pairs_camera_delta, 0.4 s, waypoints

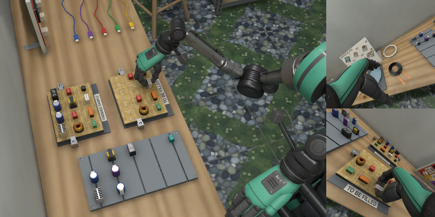R -48 -96 1377, 0 58 81, -94 27 -20, 12, tips 15 34 124, 24 61 125, 6 61 125, -10 43 56, -22 41 51. L 196 210 870, 0 59 81, 87 -39 29, 96, tips 15 12 123, 21 -106 124, 4 -106 125, -13 -107 122, -28 -104 102. Base. Camera 1104, 1 -59 -81

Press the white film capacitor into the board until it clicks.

R: position x=-6 y=-9 z=-16 grip=+8 thumb thumb_x=+0 thumb_y=-4 thumb_z=+0 index index_x=+0 index_y=+2 index_z=+0 middle middle_x=+0 middle_y=+3 middle_z=+0 ring ring_x=+0 ring_y=-2 ring_z=+4 little little_x=+0 little_y=+0 little_z=+3 | L: position x=+0 y=+0 z=+0 | base forward=+0 left=+0 turn_left=+0.0
